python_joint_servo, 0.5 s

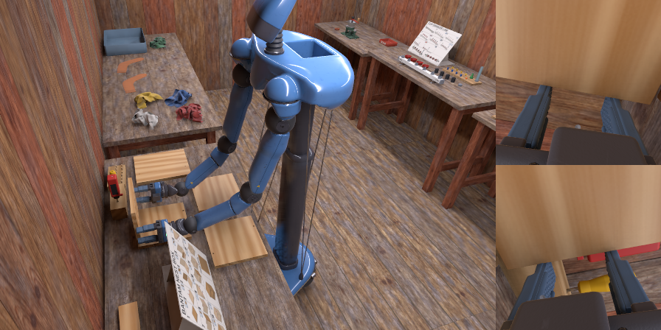R joints -14 10 53 -151 -33 64, 659 -134 107, 100 -3 4, -4 0 100, 54. L joints -13 10 53 -154 -33 67, 661 138 108, 100 2 5, 5 0 -100, 54. Torso joints 723. Base. Camera 578 1312 1300, -26 -76 -60, -95 31 2
right.servo_j([-0.243, 0.177, 0.919, -2.630, -0.583, 1.119])
right.gripper.move(0.054)
left.servo_j([-0.224, 0.179, 0.917, -2.688, -0.571, 1.172])
left.gripper.move(0.054)
torso.move(0.723)
base.move(0.000, 0.000, 0.000)

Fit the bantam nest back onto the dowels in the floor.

right.servo_j([-0.235, 0.219, 0.883, -2.744, -0.551, 1.217])
left.servo_j([-0.235, 0.182, 0.937, -2.614, -0.562, 1.103])
